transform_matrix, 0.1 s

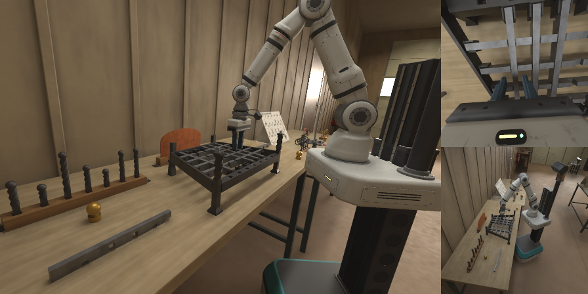R 464 -108 104, -1 0 -100, 60 80 -1, 34. Base. Camera 547 759 329, -1 -97 -26, -100 -1 7
matrix: -0.797 0.604 -0.007 0.464 0.604 0.797 -0.004 -0.108 0.003 -0.007 -1.000 0.104; gripper: 0.034
base: 0.000 0.000 0.000

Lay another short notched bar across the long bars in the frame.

matrix: -0.729 0.684 -0.007 0.451 0.684 0.729 -0.003 -0.133 0.003 -0.007 -1.000 0.131
